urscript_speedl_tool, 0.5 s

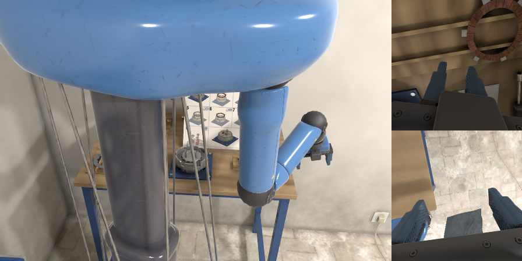R 429 787 975, 24 93 27, 97 -23 -6, 94. L -167 827 1326, 6 100 8, 40 -10 91, 32. Base. Camera 920, 1 56 83, 100 -1 0

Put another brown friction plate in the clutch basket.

speedl(in_tool([0.000, 0.000, 0.000, 0.00, 0.00, 0.00]), a=5) # right
rq_move(0) # right
speedl(in_tool([0.056, 0.036, 0.046, 0.16, 0.04, -0.22]), a=5) # left
rq_move(167) # left
set_base([0.000, 0.000, 0.000])
